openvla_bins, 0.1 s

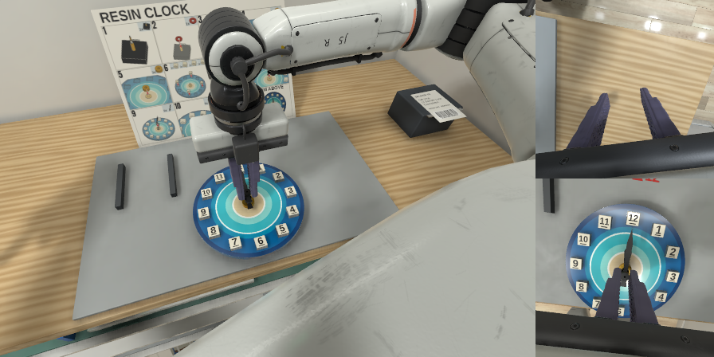R -39 21 476, 0 62 79, 96 -22 17, 13. L -498 111 349, 0 61 79, -82 45 -35, 50. Base. Head -32 52. Camera 470, 0 -62 -79

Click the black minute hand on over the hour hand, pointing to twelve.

128 129 129 128 128 128 0 128 128 128 128 128 128 100 128 128 128 128 128
